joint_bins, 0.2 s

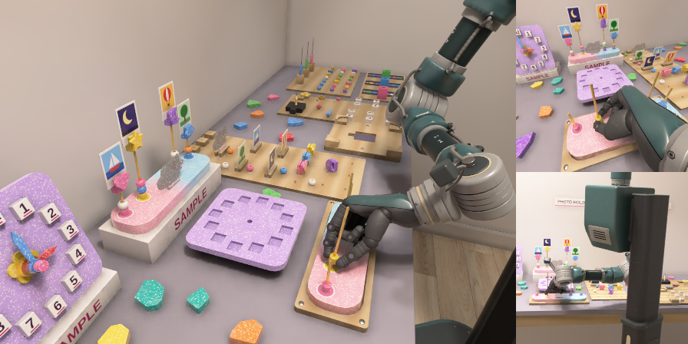R joints 18 14 -70 103 -34 -98 143, 456 25 866, 62 24 -75, 42 -91 5, 2, tips 15 34 125, 16 59 126, 6 44 67, -10 41 60, -21 41 54. Torso joints 802. Base. Camera 669 381 1255, -20 -83 -52, -97 23 1

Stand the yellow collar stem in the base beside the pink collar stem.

128 128 128 127 128 129 129 0 128 128 128 128 128 128 128 128 128 128 128 128 128 128 128 128 128 128 128
